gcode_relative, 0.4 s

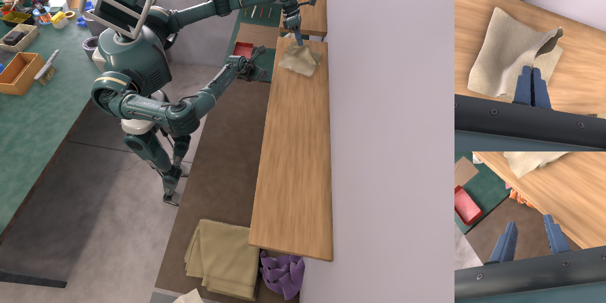R 542 82 1203, 44 63 -64, 82 -57 0, 40. L 688 261 1246, 47 -25 -85, -8 -97 23, 2. Base. Camera 548 -772 1929, -9 52 -85, 98 18 0

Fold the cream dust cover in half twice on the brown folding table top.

T2 G91 G1 X-0.3 Y-5.7 Z0.4 A-0.5 B0.1 C0.0 S4.1
M100 (base) 0.0 4.6 0.0
